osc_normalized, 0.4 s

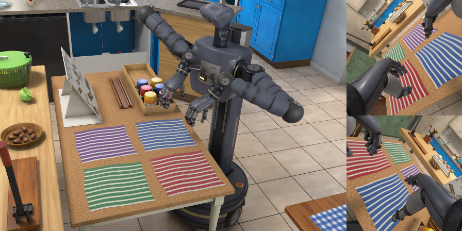R 399 12 179, 0 0 -100, 100 -5 0, 96, tips 15 -12 123, 21 106 124, 4 106 126, -12 107 121, -28 104 102. L 453 188 177, 0 0 -100, -85 53 0, 40, tips 15 -19 125, 21 -74 125, 4 -74 125, -12 -75 122, -27 -77 109. Base. Camera 1577 987 1035, -66 -55 -52, -66 75 5

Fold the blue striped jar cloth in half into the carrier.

[0.000, 0.000, 0.000, 0.000, 0.000, 0.000, -1.00, 0.000, 0.000, 0.000, 0.000, 0.000, 0.000, 0.000, 0.000, 0.000, 0.000, 0.000, 0.000, 0.000, 0.000, 0.000, 0.000, 0.000, 0.000, 0.000, 0.000, 0.000, 0.18, 0.000, 0.000, 0.000, 0.000, 0.000, 0.000, 0.000, 0.000, 0.000, 0.000, 0.000, 0.000, 0.000, 0.000, 0.000, 0.000, 0.000, -0.268]
